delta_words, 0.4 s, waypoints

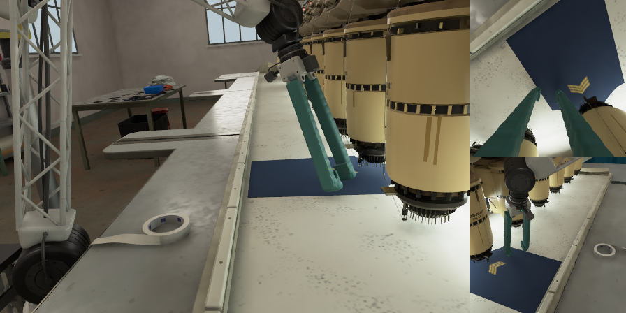R 233 314 784, 29 93 -24, 65 -1 76, 55. Camera 352, -2 30 95, 100 8 0

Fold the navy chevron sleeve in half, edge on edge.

R down 9 tipaway 0
